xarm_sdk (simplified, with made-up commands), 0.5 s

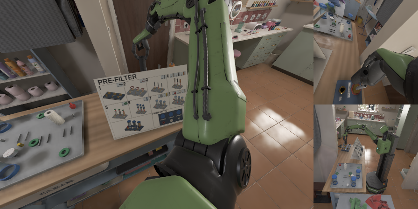R 567 -459 243, -4 1 -100, 83 56 -2, 30, tips 15 25 124, 24 70 125, 6 70 125, -10 43 56. Base. Head -49 48. Camera 102 -60 514, 44 -50 -75, -75 -66 0
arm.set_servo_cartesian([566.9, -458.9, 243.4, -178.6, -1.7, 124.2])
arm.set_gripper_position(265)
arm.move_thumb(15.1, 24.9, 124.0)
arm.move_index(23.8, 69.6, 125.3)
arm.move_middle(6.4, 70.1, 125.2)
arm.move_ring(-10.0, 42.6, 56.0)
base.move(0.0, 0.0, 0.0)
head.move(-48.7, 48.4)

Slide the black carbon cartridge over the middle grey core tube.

arm.set_servo_cartesian([568.2, -457.3, 243.8, -178.5, -1.6, 124.1])
arm.set_gripper_position(136)
arm.move_thumb(15.6, 42.9, 119.1)
arm.move_index(22.3, 59.9, 123.1)
arm.move_middle(6.1, 59.8, 122.0)
arm.move_ring(-10.0, 42.7, 55.9)
base.move(0.0, 0.0, -1.5)
